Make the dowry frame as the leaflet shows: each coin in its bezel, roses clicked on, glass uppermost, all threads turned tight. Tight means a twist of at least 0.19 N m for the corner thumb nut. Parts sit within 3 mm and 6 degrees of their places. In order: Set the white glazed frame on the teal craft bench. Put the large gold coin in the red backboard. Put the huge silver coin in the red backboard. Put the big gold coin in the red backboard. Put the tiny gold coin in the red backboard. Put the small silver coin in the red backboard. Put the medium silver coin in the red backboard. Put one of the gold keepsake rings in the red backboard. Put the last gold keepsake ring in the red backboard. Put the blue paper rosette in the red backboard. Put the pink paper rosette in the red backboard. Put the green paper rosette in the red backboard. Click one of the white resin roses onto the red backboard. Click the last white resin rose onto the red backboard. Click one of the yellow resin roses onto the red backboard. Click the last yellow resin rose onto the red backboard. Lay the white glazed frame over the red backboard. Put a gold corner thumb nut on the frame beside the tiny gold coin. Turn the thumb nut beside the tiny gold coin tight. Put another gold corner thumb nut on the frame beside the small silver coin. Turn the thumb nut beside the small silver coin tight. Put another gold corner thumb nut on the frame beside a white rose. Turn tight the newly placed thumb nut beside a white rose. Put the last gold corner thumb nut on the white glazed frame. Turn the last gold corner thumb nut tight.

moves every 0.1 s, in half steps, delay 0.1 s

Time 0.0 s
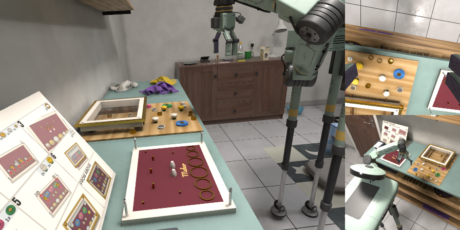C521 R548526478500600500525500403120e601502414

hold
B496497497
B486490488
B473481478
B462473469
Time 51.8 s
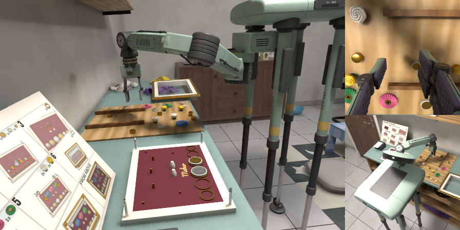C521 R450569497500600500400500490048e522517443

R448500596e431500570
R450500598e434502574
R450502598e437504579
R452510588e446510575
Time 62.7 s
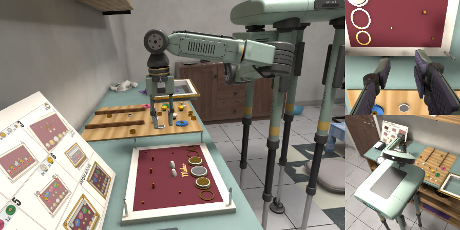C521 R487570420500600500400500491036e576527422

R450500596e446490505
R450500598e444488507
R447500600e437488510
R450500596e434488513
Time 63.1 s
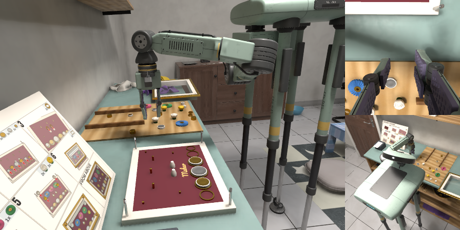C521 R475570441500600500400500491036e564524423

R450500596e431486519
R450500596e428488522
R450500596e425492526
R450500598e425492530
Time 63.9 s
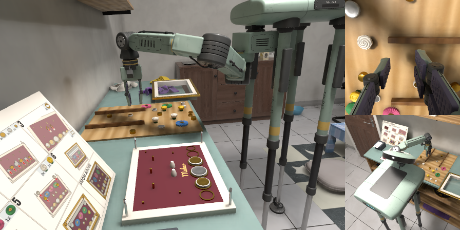C521 R455570481501600500400501491036e532519436

R453510593e428500553
R457518583e437506549
R468532559e454514534
R480542537e472518517
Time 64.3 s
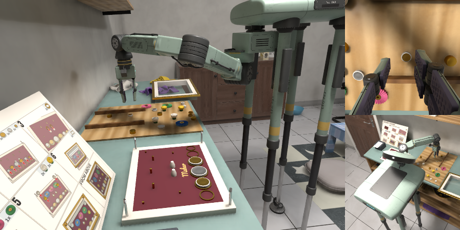C521 R444572501501600500400501491036e516519447

R493538513
R499524504
R502512500
R500504498
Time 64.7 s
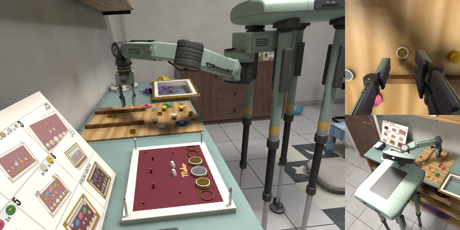C521 R442579506500600500400500491036e512522449

hold
R500500500
R500502500
R500514500
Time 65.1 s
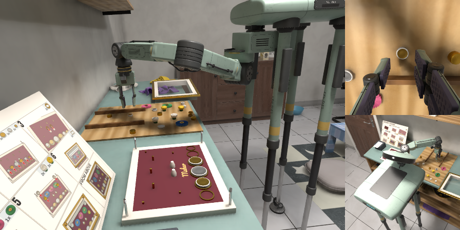C521 R442580505500600500400500491036e512523449

R500530500
R500542500
R500544500e499514496
R500538498
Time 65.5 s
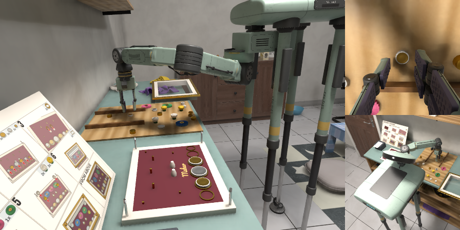C521 R442587505500600500400500491036e512526448

R500524500
R500512500
R500504500
hold
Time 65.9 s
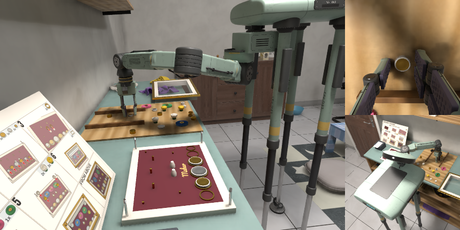C521 R442591505500600500400500491036e511528447

R500500500500500500480
hold
hold
hold
hold
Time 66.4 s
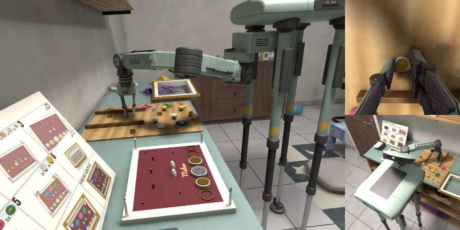C521 R442591505500600500400500491022e511528447

hold
hold
R500500500500500500494
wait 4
R500486500
R500468498
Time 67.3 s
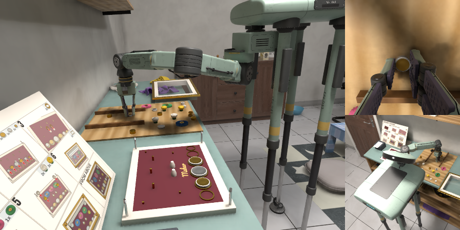C521 R442591505500600500400500491021e511528447

R503442495
R508422489e516460501
R522420470e533456488
R539432447e553466470
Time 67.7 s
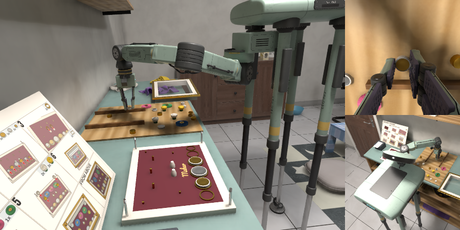C521 R443580504500600500400500491021e513523447

R553462427e568484455
R562484417e578496446
R564496413e582506445
R564500413e585506452
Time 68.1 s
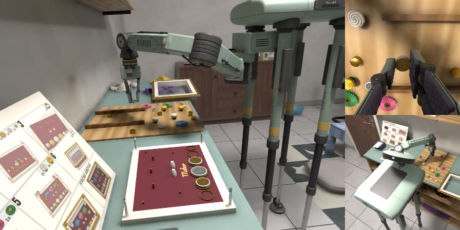C521 R453570490499600500400499491021e528518438

R567502409e591508455
R567502409e589512461
R567500409e590514467
R565502411e589514473
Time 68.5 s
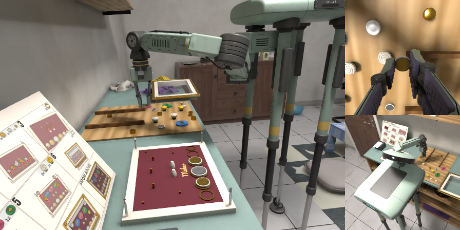C521 R466570473499600500400499491021e547520428

R564500413e588514479
R565502411e587514485
R565500409e586518489
R565500411e581516494
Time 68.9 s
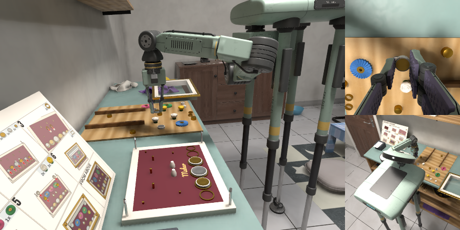C521 R480570454500600501400500491021e567523424

R567500411e580516498
R564500413e571516502
R565502411e566516505
R564508413e565512509
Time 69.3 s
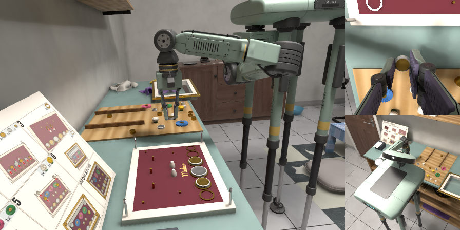C521 R496570432500600501400500491021e584527423

R556528424e560496514
R545546440e549500512
R528558461e532516504
R512558482e516524499
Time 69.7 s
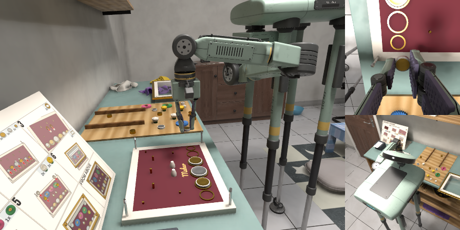C521 R508576416500600501400500491021e597529425

R503544496e507522497
R500528500e505516497
R500512500
hold
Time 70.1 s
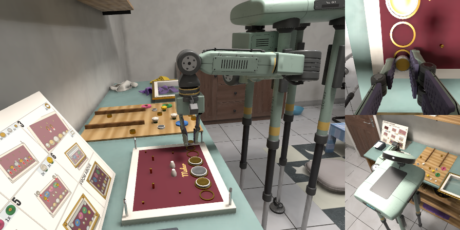C521 R510585413500600500400500491021e599533425

hold
R500506500
R500510500
R500512500
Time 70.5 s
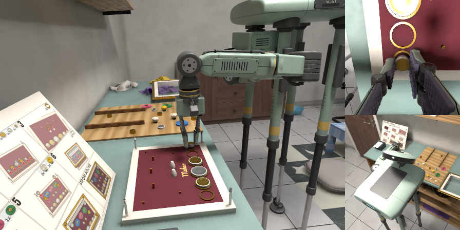C521 R510586413500600500400500491021e599534424

R500510500
R500510500
R500508500
R500504500
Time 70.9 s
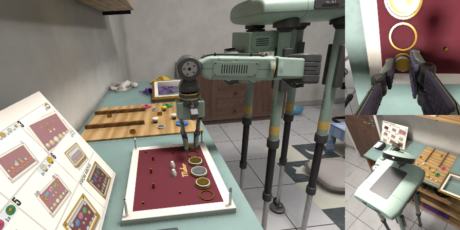C521 R510589413500600500400500491021e599535424

R500504500
hold
hold
R500502500500500500511
hold
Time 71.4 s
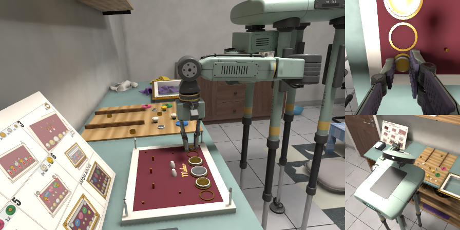C521 R510589413500600500400500491021e599536424

hold
R498502500
R498498500
R500486500
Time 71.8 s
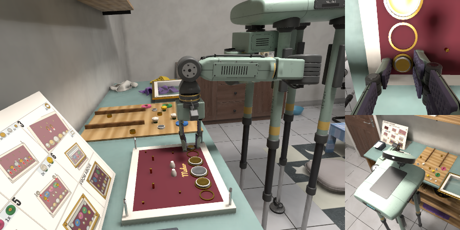C521 R510590413500600500400500491032e599536424

R500470500
R499446506e497470505
R495430515500500500508e493460507
R486426538e484456507
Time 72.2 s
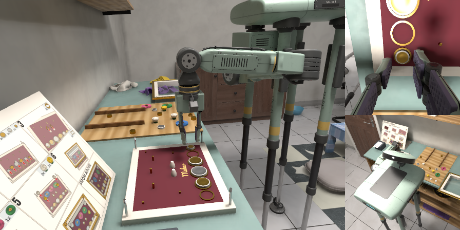C521 R510581414500600500400500491032e599533425

R477440563500498500500e476458505
R469464584500496500500e469468502
R465488593500496500500e464478499
R462498598502494500500e458480498
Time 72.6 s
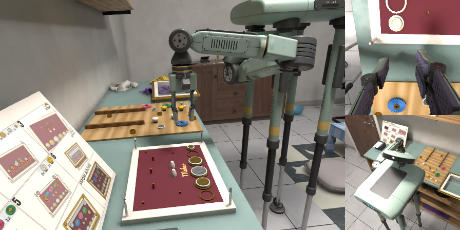C521 R504570429500600499401500489040e594524426

R463500601502494500500e451478498
R464500599502494500500e447476500
R463500601500494500500e440474502
R464500597500494500500e431494496
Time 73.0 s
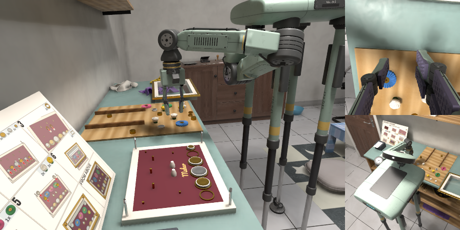C521 R496570450500600500401500484040e584519426

R464500599502492500500e422510494
R463500601502492500500e418498502
R464500597502494500500e413504505
R463500601502494500500e404508509
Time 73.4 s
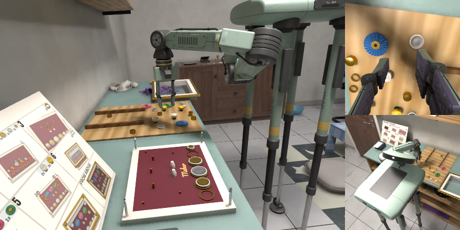C521 R488570472500600499402500479040e568517426

R461502600502494500500
R462500598500494500500e403500525
R464500597500494500500e402508529
R464500599502494500500
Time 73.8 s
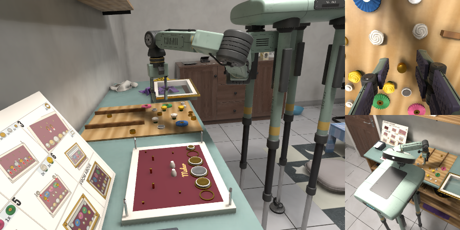C521 R480570493500600499403500475040e547517430

R464502599502494502500e405508544
R465510593502496502500e407520547
R469520584
R478534559
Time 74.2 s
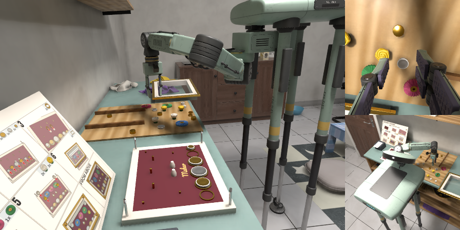C521 R473572514500600500404500471040e526519439

R487540532
R495536513
R499526504
R500512500
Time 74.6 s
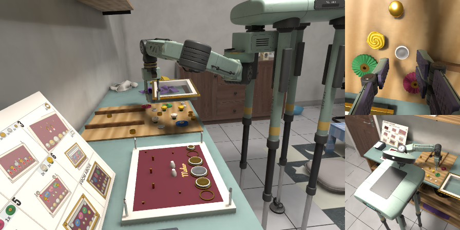C521 R470579521500600500404500471040e517523444

R500502498500498500500
R500500498
R500500498500500500500
R500502500
R500514500
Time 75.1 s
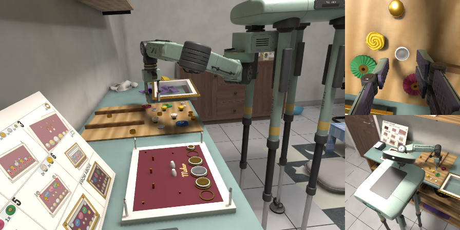C521 R470580521500600500405500470040e517524444

R500528500e498508498
R500540498e498512498
R500542500500502500500e496516497
R500536498
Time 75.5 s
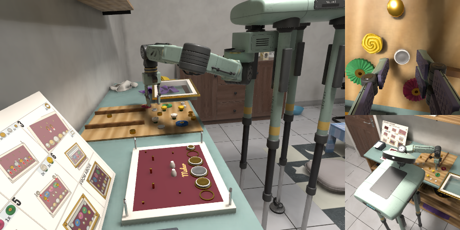C521 R470585521500600500404500470040e517526443

R500524500
R500514500
hold
hold
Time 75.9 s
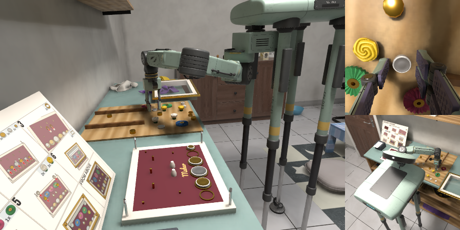C521 R470591521500600500404500471040e516528443

R500498500500500500480
hold
hold
hold
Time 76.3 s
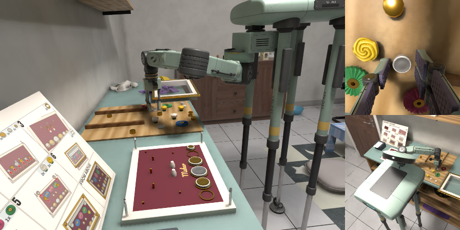C521 R470591521500600500404500471034e516528443

hold
hold
R500500500500500500494
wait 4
R500488500
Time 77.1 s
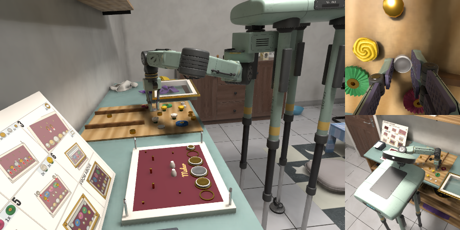C521 R470591521500600500404500471025e516528443

R500472498
R501446496
R502426490e516464499
R511422465e535464487
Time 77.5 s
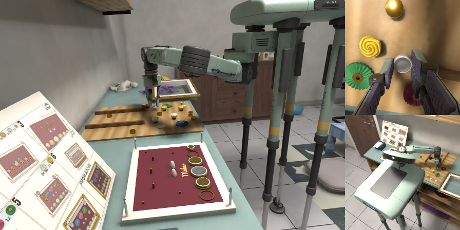C521 R470585520500600500404500471025e517526443

R518432440e553478470
R523456415e568496457
R526480401500502500500e577510450
R528494393e584522448
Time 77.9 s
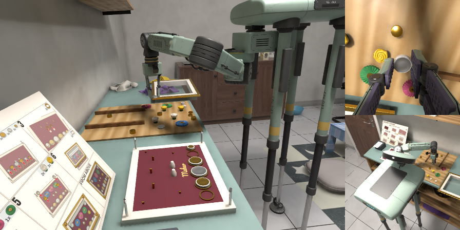C521 R474571509499600500404500471025e528521437

R530500394498504498500e583524453
R530502394498504498500e581526461
R528502393498504500500e584520468
R527500395498504500500e590494479
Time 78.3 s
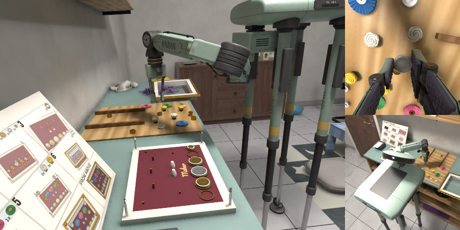C521 R480570486500600500403500474025e546527426

R529500396498506500500e589490485
R529500396e578506487
R528502393500504500500e571514490
R527500395500504500500e571492500
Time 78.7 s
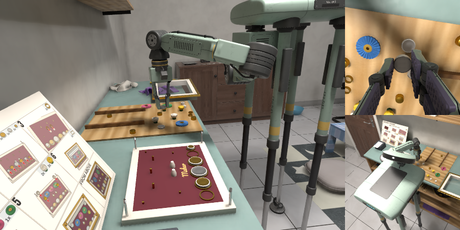C521 R486570463499600500403500477025e565527422

R529500396498504500500e564486505
R529498398498504500500e553500502
R527500395498504500500e543516498
R528502393498504500500e540500504
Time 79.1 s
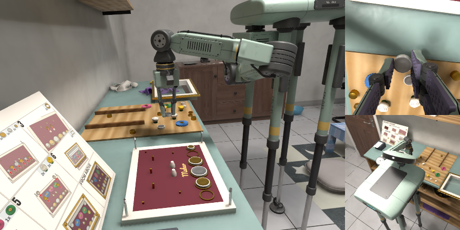C521 R492570440500600500402500480025e579527422

R529500396498506500500e539482510
R530498394e529488508
R528500393498504500500e518504502
R528502393500504500500e509512498
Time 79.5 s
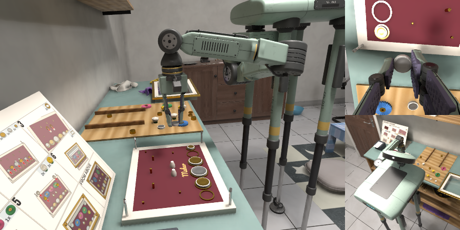C521 R498570417500600500401500484025e587527423

R527500397500504500500e504508499
R527500397498504500500e496508497
R527500395498506500500e489508496
R527500395e484504497
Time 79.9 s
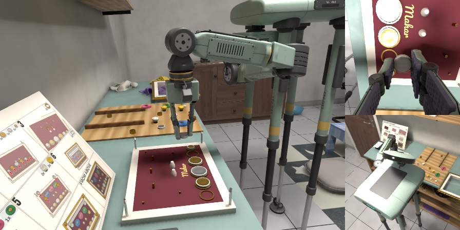C521 R505570394500600501401500487025e588529423

R527500397496504499500e478502498
R527502395e468502496
R524510399498502502500e459506492
R520528408e461516492
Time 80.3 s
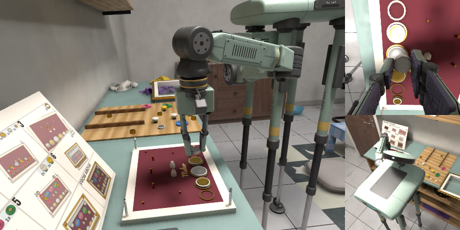C521 R511570372500600501400501490025e582530422

R517550428e469524492
R507558456
R502556482
R496542497
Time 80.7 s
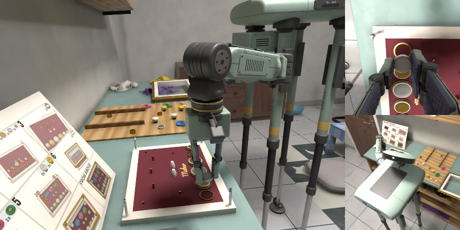C521 R515579356500600501400500490025e576535420

R498528500
R498512502
hold
hold
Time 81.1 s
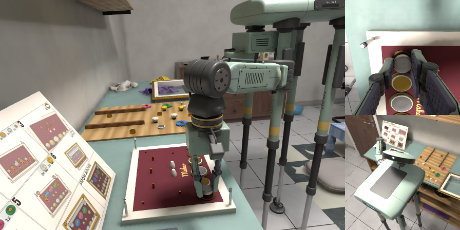C521 R515586355500600500400500491025e577538420

hold
R500504502
R502510502
R502512500
R502512500
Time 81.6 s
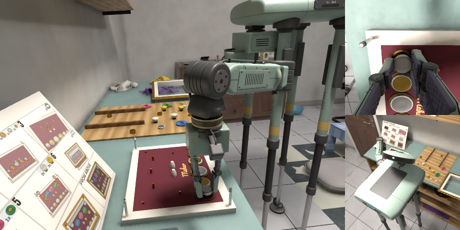C521 R515587356500600500400500491025e578539420

R500510500
R500508500
R500506500
R500504500
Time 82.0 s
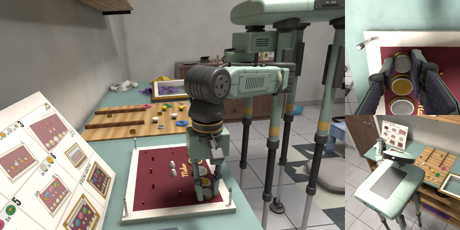C521 R515589356500600500400500491025e578540420

hold
hold
R500500500500500500511
hold
hold
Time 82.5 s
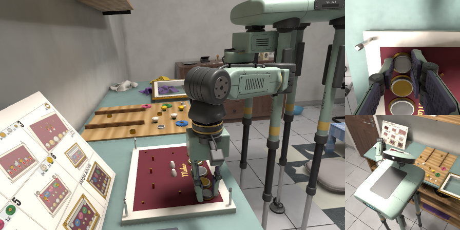C521 R515589356500600500400500491025e578540420

hold
hold
hold
R500492500
R500478500
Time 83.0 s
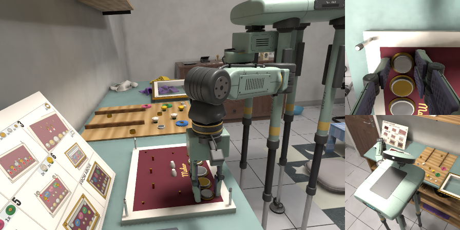C521 R515589356500600500400500491036e578540420

R499454504e495472503
R496430511e495460507
R489424535500500500508e503458507
R479436565e521466508
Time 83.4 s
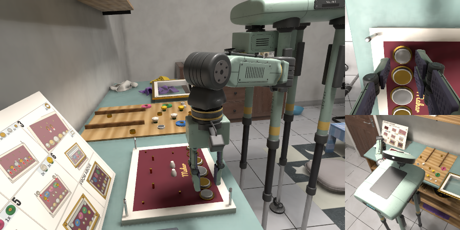C521 R515580357500600500400500490036e577535420

R474458587e531478506
R470480600e535486507
R468498608
R466502607
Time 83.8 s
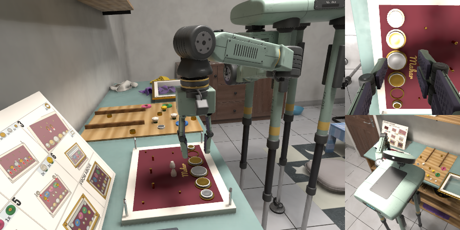C521 R509570374500600499400499490044e584529422

R466500607e510496502
R468500608e505490503
R468502608e498492502
R465502611e488494500
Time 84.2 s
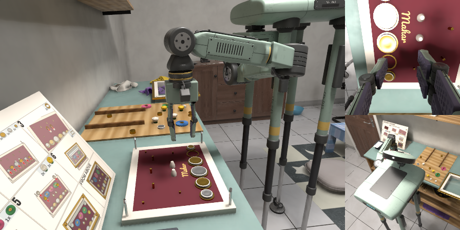C521 R503570395500600499400500491044e587528423

R466502609e480490500
R465500611e474490499
R466500607e467490500
R466500607e461488500
